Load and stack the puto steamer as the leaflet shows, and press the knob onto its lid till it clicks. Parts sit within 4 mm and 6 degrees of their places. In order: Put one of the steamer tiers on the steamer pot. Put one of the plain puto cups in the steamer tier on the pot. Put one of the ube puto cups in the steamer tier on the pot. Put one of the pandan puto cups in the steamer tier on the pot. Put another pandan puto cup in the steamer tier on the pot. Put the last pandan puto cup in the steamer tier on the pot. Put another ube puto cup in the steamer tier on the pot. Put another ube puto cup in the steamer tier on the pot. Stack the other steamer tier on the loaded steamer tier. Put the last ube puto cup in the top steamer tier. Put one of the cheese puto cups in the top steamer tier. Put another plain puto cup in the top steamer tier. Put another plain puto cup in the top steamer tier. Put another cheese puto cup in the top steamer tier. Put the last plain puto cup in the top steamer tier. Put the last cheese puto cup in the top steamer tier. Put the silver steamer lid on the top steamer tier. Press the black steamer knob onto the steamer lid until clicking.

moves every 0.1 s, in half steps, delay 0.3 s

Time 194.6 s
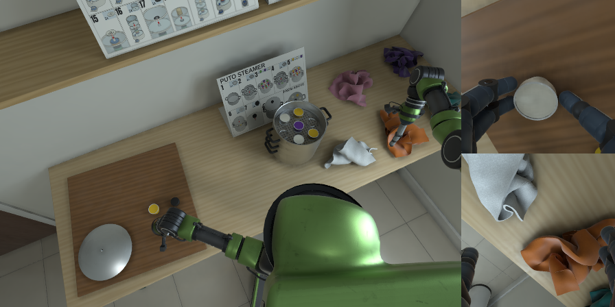C565 R654740387501600507521493598126t500425646i512574647m488574647e646657318 L432777289509600500401509507044t500531645i512470646m488470647e525711257

hold
Lt500496500i500504500m500505500
Lt500499500i500500501m500501500
Lt500495499i500503500m500504499
Lt500491497i500507498m500507498
L501486498t500494499i500505499m500505499
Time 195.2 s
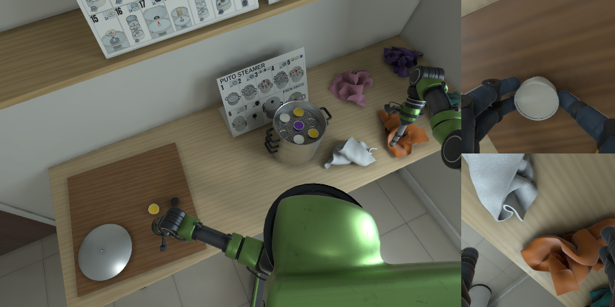C565 R654740387501600507521493598126t500425646i512574647m488574647e646657318 L432777289509600500401509507037t500528645i512473646m488474647e525711257

L501466498t500494499i500505499m500506499
L507436501500502500500t500494499i500505499
L518410510500504500500t500492498i500507498m500508498
L538396526500508500500
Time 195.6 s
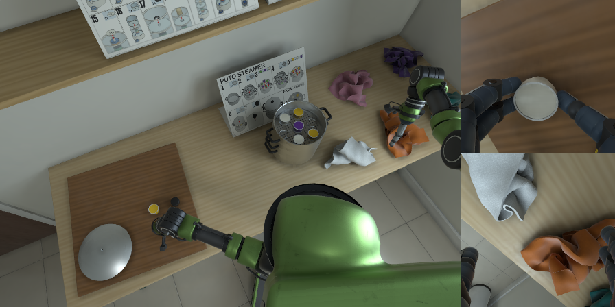C565 R654740387501600507521493598126t500425646i512574647m488574647e646657318 L432776289509600500401509507035t500526645i512474646m488475646e525711257

L564398545500512500500t500491498i500508498m500508498
L587410561500514500500t500489497m500509498
L603426573501516498500t500488497i500509498m500510498
L610438581500518497500
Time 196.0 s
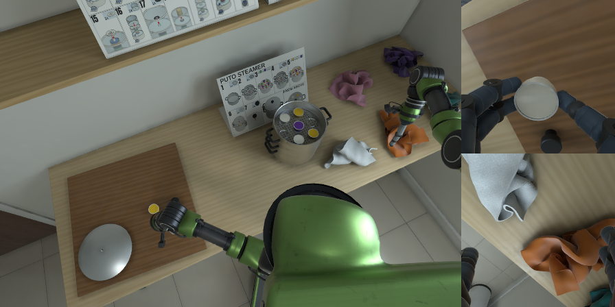C565 R654740386501600507521493598126t500425646i512574647m488574647e646657318 L435762292508600499401508509034t500526645i512475646m488475646e527711256

L613448583500520497500m500511497
L615452584500522497500
L617454584501522498500
L617456584501524498500
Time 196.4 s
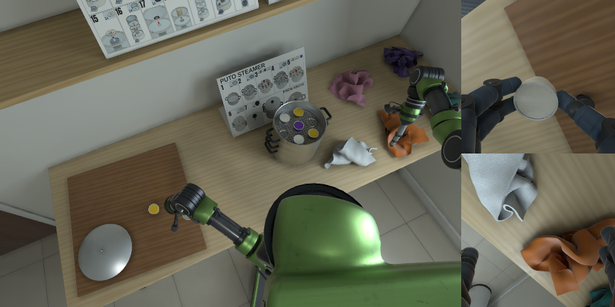C565 R654740387501600507521493598126t500425646i512574647m488574647e646657318 L451751304508600498402508518034t500525645i512474646m488475647e532710253

L617456584500524497500
L617456584500526497500t500490497m500509498
L618454587500526497500t500491497i500508498m500508498
L618456587500526497500t500492498m500507498
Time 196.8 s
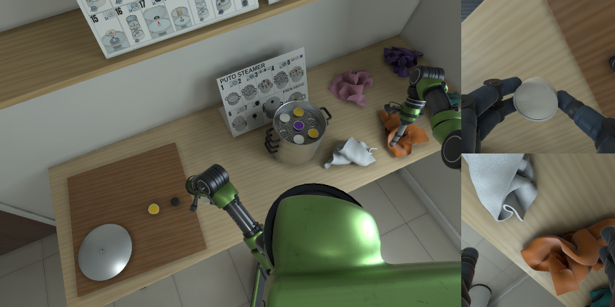C565 R654740387501600507521493598126t500425646i512574647m488574647e646657318 L469743317508600497405508530032t500525645i512475646m488476646e533710248

L618454587500526497500
L618456587500528497500
L618454587501528496500
L618456587501528496500i500507498
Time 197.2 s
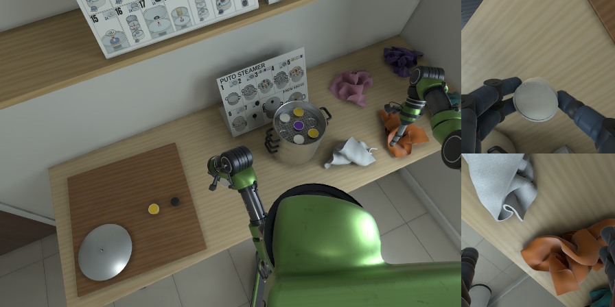C565 R654740387501600507521493598126t500425646i512574647m488574647e646657318 L488736331507600495410509543033t500525645i512475646m488476646e529710250

L618458587500528497500
L619464588501528498500
L621468589501526498500
L622474588500526497500
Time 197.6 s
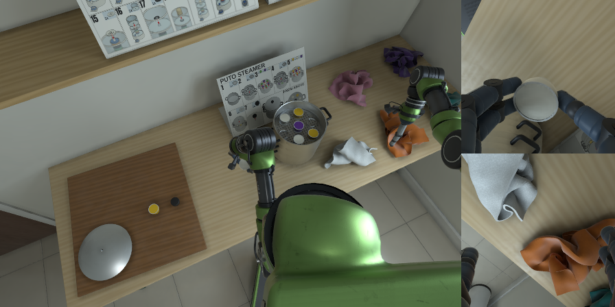C565 R654740387501600507521493598126t500425646i512574647m488574647e646657318 L506729345508599493418510556033t500525645i512475646m488476646e525711260

L622478588500526497500
L622484588500526497500
L622490588501524498500
L622494588501522498500
